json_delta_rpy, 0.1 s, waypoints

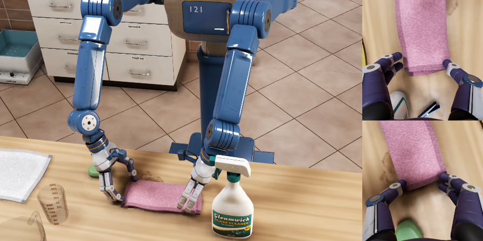R 672 -164 21, 16 44 -88, 96 -28 3, 66, tips 0 -42 145, 12 41 147, -12 41 146. L 680 27 29, 11 -36 -92, -97 15 -18, 83, tips 0 51 145, 12 -49 147, -12 -50 146. Camera 1586 227 1113, -73 -17 -66, -19 98 -5

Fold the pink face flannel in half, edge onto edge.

{"right": {"position": {"x": 2.6, "y": 7.1, "z": -0.8}, "rotation": {"roll": 0.0, "pitch": 0.0, "yaw": 9.3}, "thumb": {"thumb_x": 0.0, "thumb_y": -0.1, "thumb_z": -0.3}, "index": {"index_x": 0.0, "index_y": 0.2, "index_z": 0.0}, "middle": {"middle_x": 0.0, "middle_y": 0.3, "middle_z": 0.2}}, "left": {"position": {"x": 1.1, "y": 0.1, "z": -0.7}, "rotation": {"roll": 0.0, "pitch": -0.2, "yaw": 0.1}, "grip": 0.67, "thumb": {"thumb_x": 0.0, "thumb_y": 0.1, "thumb_z": 0.3}, "index": {"index_x": 0.0, "index_y": -0.4, "index_z": 0.0}, "middle": {"middle_x": 0.0, "middle_y": 0.3, "middle_z": 0.3}}}
